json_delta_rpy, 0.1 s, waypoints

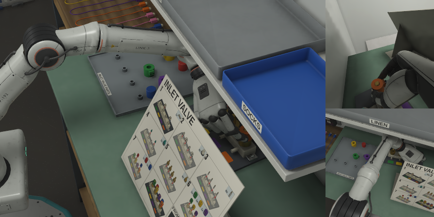R 833 -159 85, 59 -33 -74, -45 -89 4, 15, tips 23 42 175, 21 94 177, 9 64 89, -14 61 80, -31 59 72. Base. Camera 407 -1131 1130, 14 72 -68, 98 -22 -3

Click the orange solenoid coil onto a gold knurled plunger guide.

{"arm": {"position": {"x": 0.8, "y": -0.6, "z": 2.1}, "rotation": {"roll": 0.1, "pitch": 0.1, "yaw": -0.3}, "grip": 0.00, "thumb": {"thumb_x": 1.1, "thumb_y": 25.6, "thumb_z": -7.9}, "index": {"index_x": 4.2, "index_y": -25.6, "index_z": -8.3}, "middle": {"middle_x": 0.0, "middle_y": -0.4, "middle_z": 0.4}, "ring": {"ring_x": -0.4, "ring_y": -0.4, "ring_z": 0.1}, "little": {"little_x": 0.7, "little_y": -0.3, "little_z": 0.5}}, "base": {"forward": 0.1, "left": -0.5, "turn_left": 0.0}}
